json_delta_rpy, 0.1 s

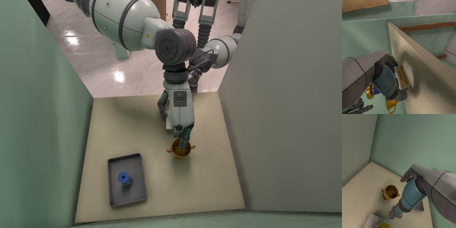R 827 98 196, 0 1 -100, 97 25 0, 73, tips 21 -6 153, 21 122 155, 9 54 93. L 694 56 30, 84 25 -48, -28 96 1, 81, tips 21 -7 153, 29 -111 155, 4 -106 154. Base. Camera 1065 111 723, -46 -10 -88, -24 97 2

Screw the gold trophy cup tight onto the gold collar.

{"right": {"position": {"x": 8.0, "y": 3.2, "z": -7.2}, "rotation": {"roll": 0.2, "pitch": 0.1, "yaw": -4.0}}, "left": {"grip": 0.56}}
